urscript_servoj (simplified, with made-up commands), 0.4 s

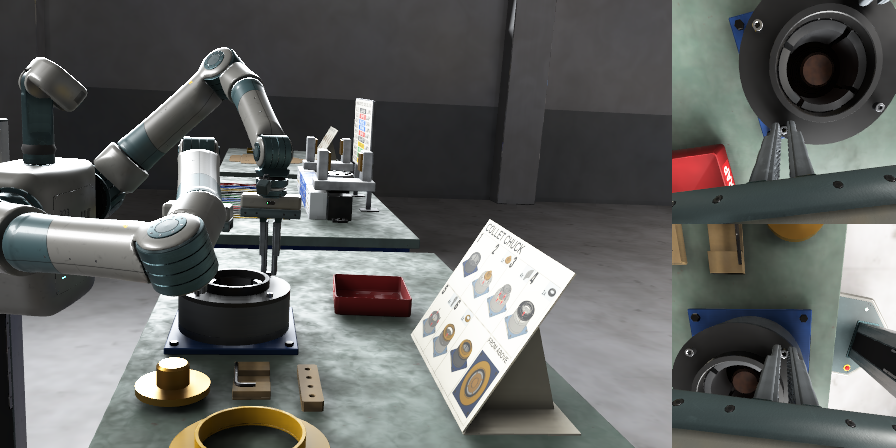R joints 92 27 -66 129 -72 107 -167, 414 -89 121, 0 1 -100, -100 -4 0, 11. L joints 139 15 -134 109 135 -57 156, 529 77 120, 0 -1 -100, -100 -9 0, 11. Torso joints 544. Base. Camera 757 -1365 520, -6 98 -20, 100 7 5
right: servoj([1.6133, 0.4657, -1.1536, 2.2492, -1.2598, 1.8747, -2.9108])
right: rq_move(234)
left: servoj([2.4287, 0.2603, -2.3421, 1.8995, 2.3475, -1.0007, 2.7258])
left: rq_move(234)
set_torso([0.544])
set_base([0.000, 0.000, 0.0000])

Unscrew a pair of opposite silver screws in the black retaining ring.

right: servoj([1.6861, 0.4850, -1.2418, 2.2446, -1.2450, 1.8059, -2.2867])
right: rq_move(204)
left: servoj([2.3154, 0.3462, -2.1725, 1.8956, 2.1980, -1.1387, 2.2093])
left: rq_move(204)
set_torso([0.543])
set_base([0.000, 0.000, 0.0001])
